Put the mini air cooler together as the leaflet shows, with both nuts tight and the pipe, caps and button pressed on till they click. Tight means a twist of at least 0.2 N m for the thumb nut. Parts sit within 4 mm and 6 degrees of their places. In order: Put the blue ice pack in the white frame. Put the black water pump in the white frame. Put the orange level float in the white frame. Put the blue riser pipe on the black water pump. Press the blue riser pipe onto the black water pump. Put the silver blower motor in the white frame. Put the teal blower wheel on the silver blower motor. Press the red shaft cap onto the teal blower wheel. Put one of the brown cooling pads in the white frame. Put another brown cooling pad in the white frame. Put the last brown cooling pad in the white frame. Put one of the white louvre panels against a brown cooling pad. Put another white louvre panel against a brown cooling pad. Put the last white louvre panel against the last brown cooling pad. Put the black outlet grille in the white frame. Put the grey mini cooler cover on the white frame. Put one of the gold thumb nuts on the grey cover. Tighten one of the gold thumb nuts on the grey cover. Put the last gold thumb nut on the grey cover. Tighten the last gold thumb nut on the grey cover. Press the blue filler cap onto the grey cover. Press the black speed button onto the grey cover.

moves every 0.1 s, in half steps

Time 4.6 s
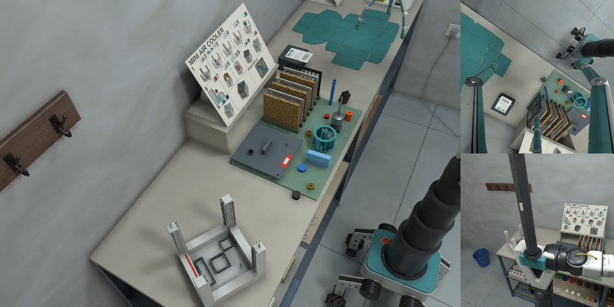C551 R636717575500600500454500411175t500404700i583548700m417548700e720669560

R501498497
B501503500
B502510499
R499496494 B504520499
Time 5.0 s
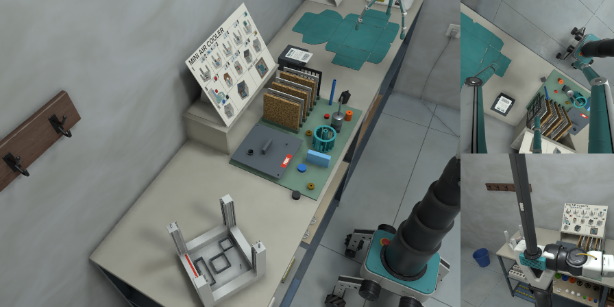C551 R636718575500600499454500411175t500404700i583548700m417548700e719669559

B507530498
B509540498
B511548497
B512555497
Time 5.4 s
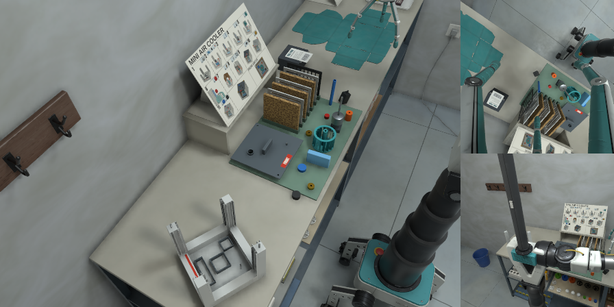C551 R625717560500600500453500411175t500404700i583548700m417548700e709669547

B514560496
B515565496
B516567496
B516569496
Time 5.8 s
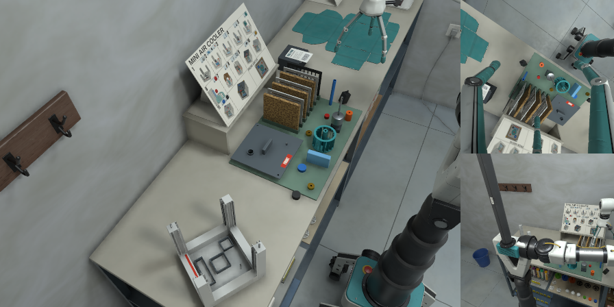C551 R608717538500600500453500412175t500404700i583548700m417548700e693669526

B516569496
B515568496
B515564496
B514560497
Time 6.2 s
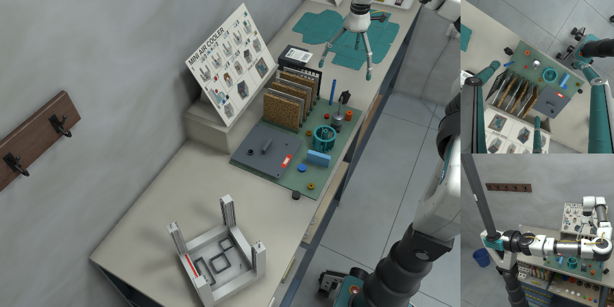C551 R591717517500600500451500413175t500404700i583548700m417548700e676669503

B512554497
B510547497
B509538498
B507529498
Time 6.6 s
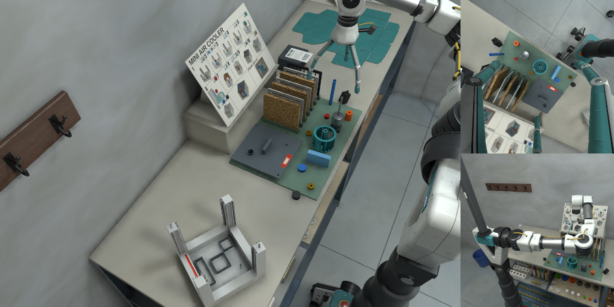C551 R579717503500600500451500413175t500404700i583548700m417548700e664669487

B504519499
R505500502 B502509500
hold
hold
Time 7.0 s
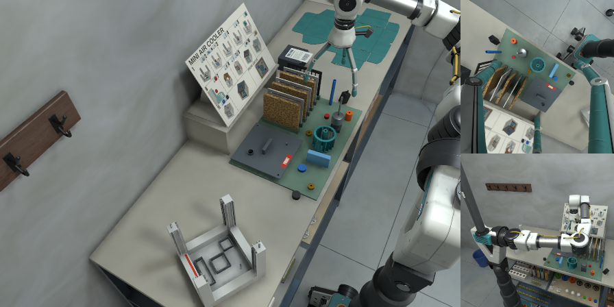C551 R577717501500600500451500413175t500404700i583548700m417548700e661669483

hold
hold
hold
hold
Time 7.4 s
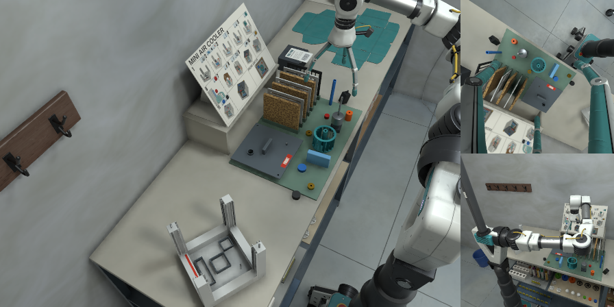C551 R578717502500600500451500413175t500404700i583548700m417548700e661669483

hold
hold
hold
hold
R496510484499500498500t500504500i496498500m504498500
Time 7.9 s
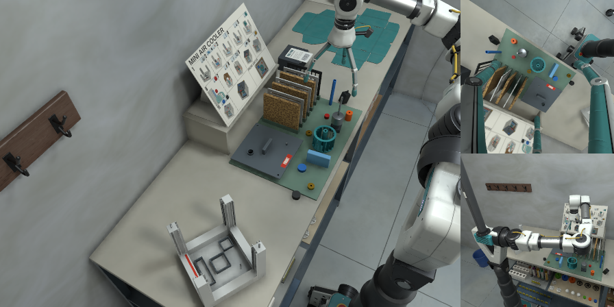C551 R577717501500600500451500413175t500404700i583548700m417548700e661669483

R491524471498500496500t500510500i492495500m508495500
R487536459497500495500t500512500i490494500m510494500
R486540458497500495500t500511500i490495500m510495500
R486540458497500495500t500511500i490495500m510495500
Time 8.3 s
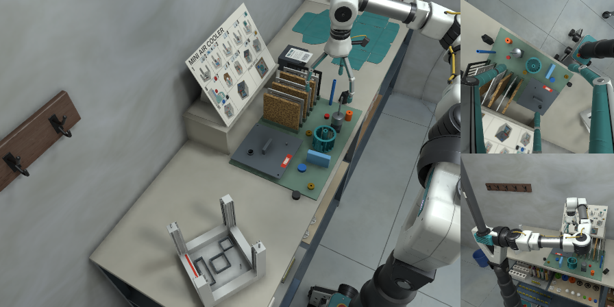C551 R575724495503600498451500413148t500419700i570540700m430540700e659670484

R486542458497498495500t500511500i491495500m509495500
R485540456497498495500t500511500i491494500m509494500
R483542457497500495500t500511500i491494500m509494500
R483542457497500495500t500511500i491494500m509494500
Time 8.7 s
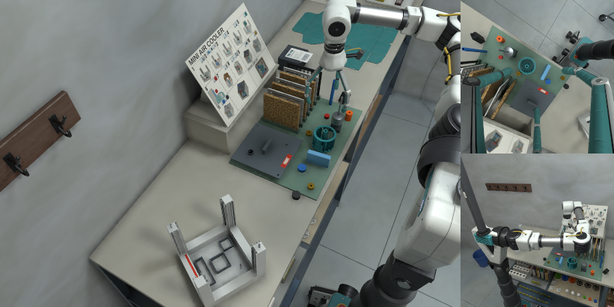C551 R573731488507600497451500413119t500435700i557533700m443533700e656670485

R485546456497500495500t500511500i490495500m510495500
R484554454497500495500t500511500i490495500m510495500
R483566452496500493500t500511500i490494500m510494500
R482586455t500512500i490494500m510494500
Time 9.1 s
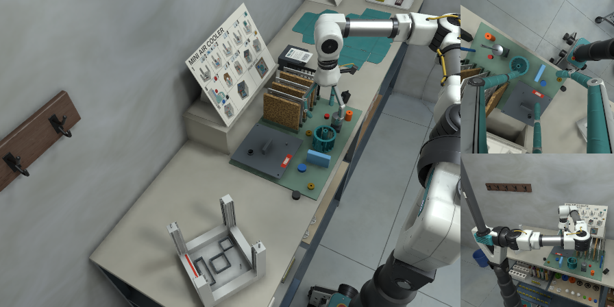C551 R570741481511599495451501413089t500450700i545526700m455526700e652671487

R486604462495500496500t500512500i490494500m510494500
R492624473t500512500i490494500m510494500
R498640483t500505500i490494500m510494500e480522504
R500642491500500500500t500505500i495497500m505497500
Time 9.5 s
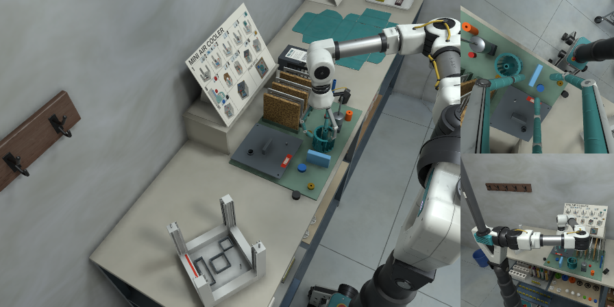C551 R568764477513599493451500413061t500462700i532518700m468518700e647675488

R500630496t500501500i499500500m501500500
R503600496t500512498i487493497m513493497
R503570496t500502500i498499500m502499500
R503538496t500510498i488493497m512493497
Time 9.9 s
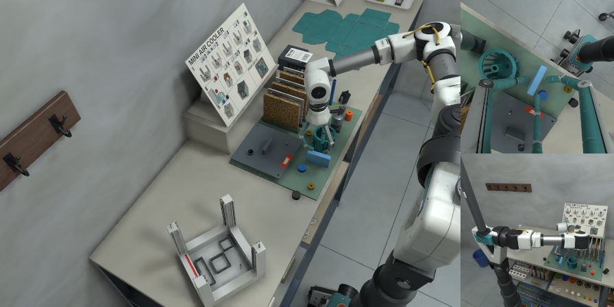C551 R568781477513599493451500413047t500469699i525515699m475515699e643679489

R501518497t500496501i505503501m495503501
hold
Rt500494501
hold
hold
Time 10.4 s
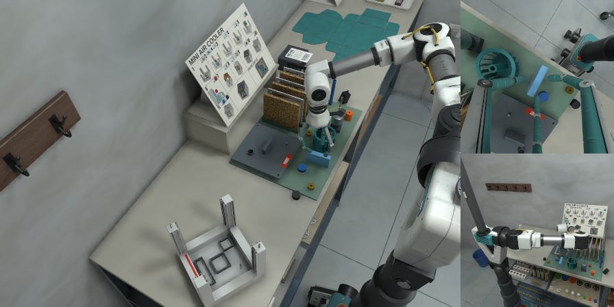C551 R568782477512599493451500413054t500466700i529517699m471517699e642679489

hold
hold
R502496495
R501494493
R501494493
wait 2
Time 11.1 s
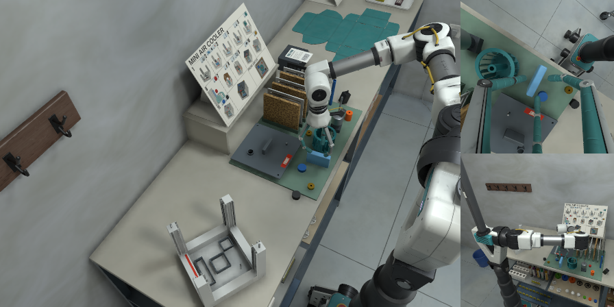C551 R568782476512599493451500413054t500466700i529517699m471517699e642679489

R498508492500494500500t500502500i499499500m501499500
R498522488501488502500t500505500i496497500m504497500
R500532488t500505500
R502536492t500504500i496498500m504498500
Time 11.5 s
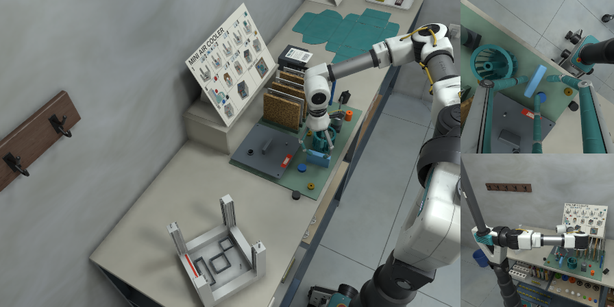C551 R568785475512599494456500410046t500471700i526515699m474515699e641680489

R504530495500498500500t500504499i496498499m504498499
R504524495t500508498i490495498m510495498
Rt500502500i498499500m502499500
Rt500497501i503501501m497501501
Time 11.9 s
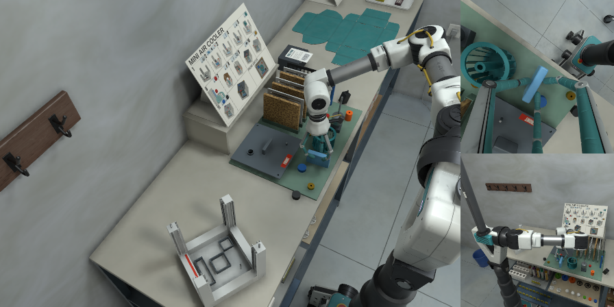C551 R569790475512599494456500410031t500478698i518511698m482511698e640682489

R501498497
hold
hold
Rt500505500i495498500m505498500
hold
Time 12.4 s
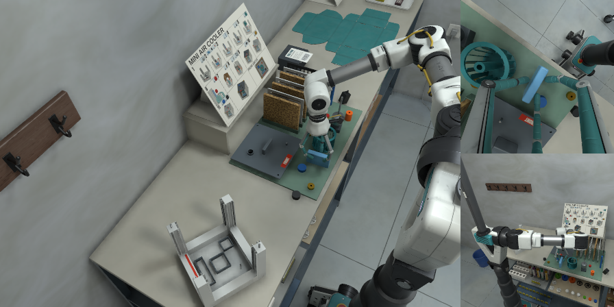C551 R569790475512599494456500410038t500475699i522512699m478512699e640682489

Rt500505500i495498500m505498500
Rt500505500
Ri499499500m501499500
Rt500505500
